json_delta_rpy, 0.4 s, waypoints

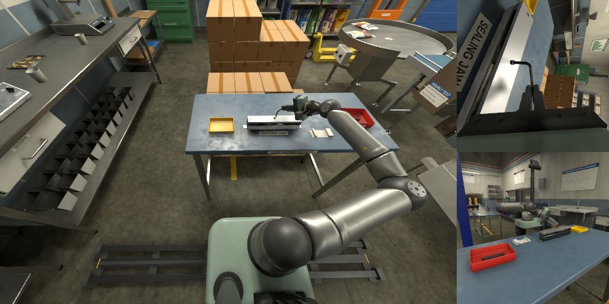R 660 -166 111, 69 52 -50, 39 31 87, 4. Base. Camera 5 148 632, 58 -1 -81, -2 -100 0

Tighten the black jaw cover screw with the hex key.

{"arm": {"position": {"x": -1.7, "y": -0.6, "z": 1.0}, "rotation": {"roll": -2.5, "pitch": -2.0, "yaw": -6.7}, "grip": 0.00}}
